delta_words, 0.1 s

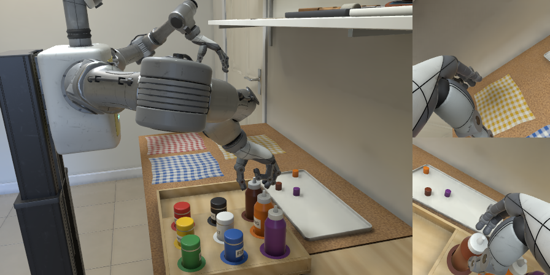R 113 426 872, -2 99 16, 98 -1 19, 48, tips 13 19 134, 25 82 135, 7 83 136, -11 44 71. L 11 195 1437, 0 100 0, -97 0 -26, 104, tips 9 10 133, 25 -112 135, 6 -113 135, -11 -113 131. Base. Camera 568, -1 32 95, 100 4 0

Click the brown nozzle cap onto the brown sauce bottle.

R up 5 close 1t500500500i500500500m500500500r500500499 L tipaway 0 B500500500
